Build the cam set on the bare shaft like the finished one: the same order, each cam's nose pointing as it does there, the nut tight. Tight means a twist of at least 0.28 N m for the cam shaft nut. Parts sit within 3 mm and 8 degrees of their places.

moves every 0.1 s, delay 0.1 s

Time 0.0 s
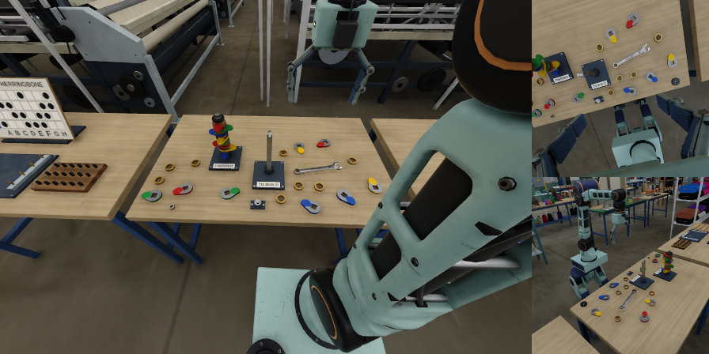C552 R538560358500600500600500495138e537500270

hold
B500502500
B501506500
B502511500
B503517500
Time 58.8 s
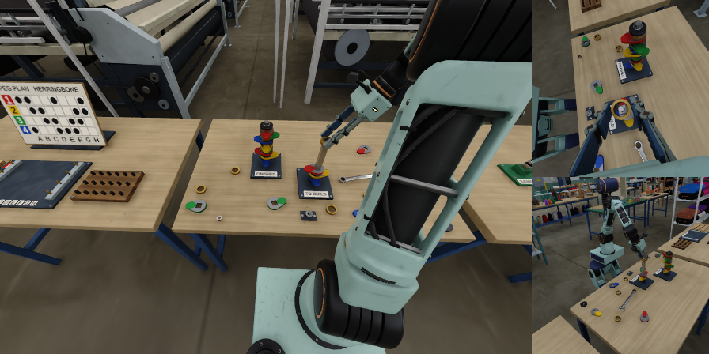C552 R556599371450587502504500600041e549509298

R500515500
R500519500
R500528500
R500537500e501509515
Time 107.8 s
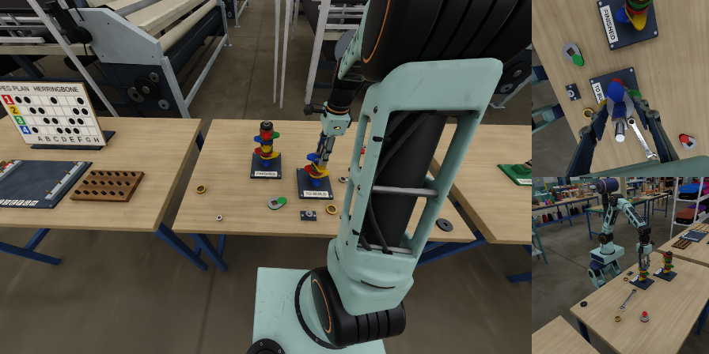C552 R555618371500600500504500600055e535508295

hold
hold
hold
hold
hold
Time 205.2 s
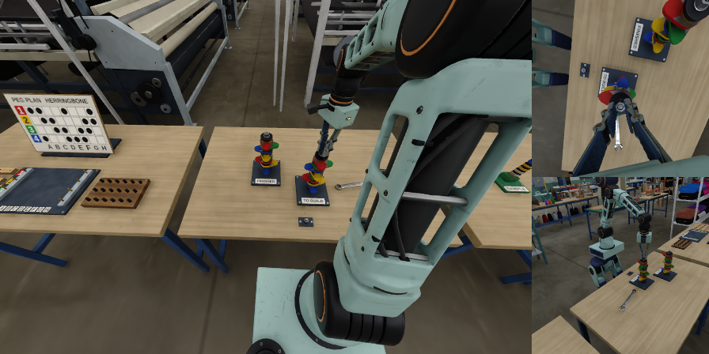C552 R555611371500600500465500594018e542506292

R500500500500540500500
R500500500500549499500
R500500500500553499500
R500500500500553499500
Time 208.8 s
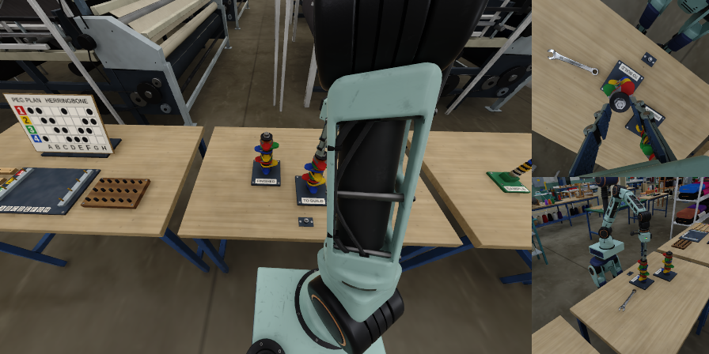C552 R555607371500600500433500426048e524508294

R497458482500500500540
R496458474499500500540
R496467471499500500528
R496477473
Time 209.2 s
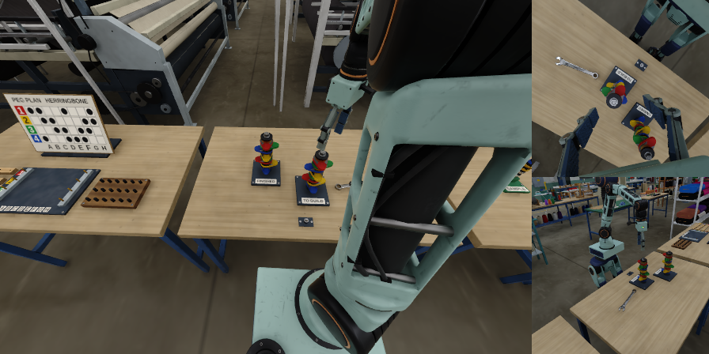C552 R554588360500600501433500426110e532501277

R497487479
R498493487
R499498494
hold
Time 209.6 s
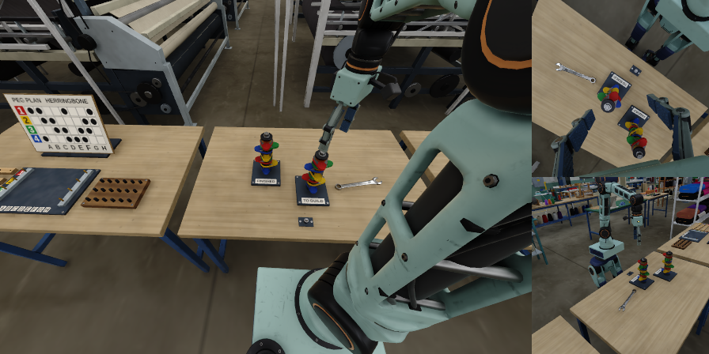C552 R553584354500600500433500426110e537500268

hold
hold
hold
hold
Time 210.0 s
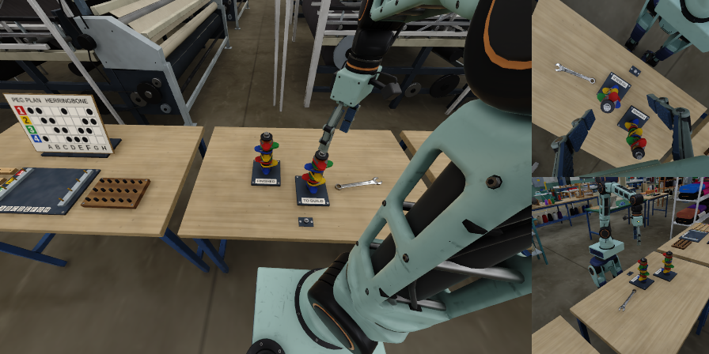C552 R553584354500600500433500426110e537500269

hold
hold
hold
hold
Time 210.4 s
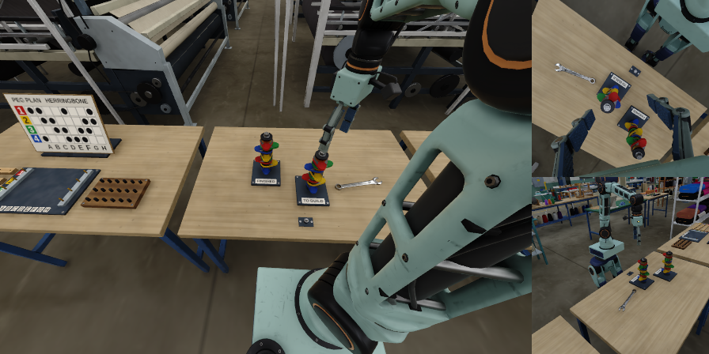C552 R553584354500600500432500426110e537500269

hold
hold
hold
hold
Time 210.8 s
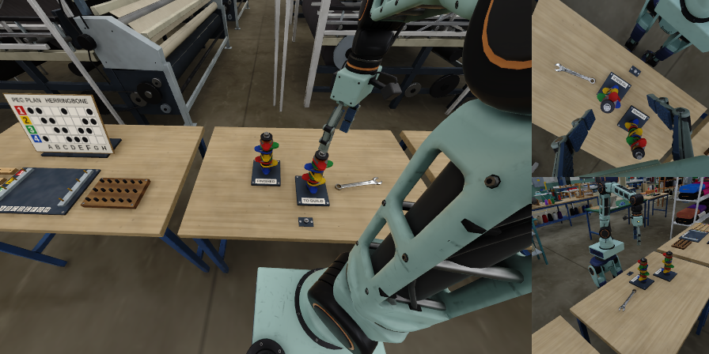C552 R553584354500600500432500426110e537500269

done
